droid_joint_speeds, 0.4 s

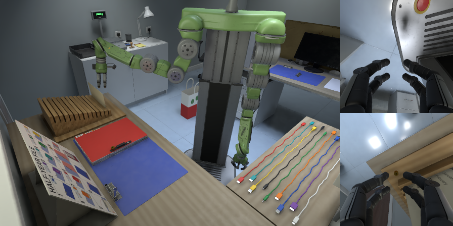R joints 86 21 73 19 132 137 16, 131 -744 980, 7 -10 -99, 88 47 2, 30, tips 19 -23 147, 18 22 146, -18 23 147, -18 -22 147. L joints 2 -15 -9 54 156 59 -115, 42 225 405, -33 11 -94, -26 -97 -2, 29, tips 18 23 146, 18 -22 147, -18 -22 147, -18 22 147. Torso joints 666. Base. Camera 1223 -14 1576, -81 -20 -55, -25 97 1

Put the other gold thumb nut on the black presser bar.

[-0.03, 0.02, -0.25, 0.00, 0.00, -0.14, 0.05, 0.76, 0.000, 0.000, 0.000, 0.000, 0.000, 0.000, 0.000, 0.000, 0.000, 0.000, 0.000, 0.000, 0.01, 0.00, 0.00, 0.00, 0.00, -0.01, -0.01, 0.77, 0.000, 0.000, 0.000, 0.000, 0.000, 0.000, 0.000, 0.000, 0.000, 0.000, 0.000, 0.000, 0.000, 0.000, 0.000, 0.000]
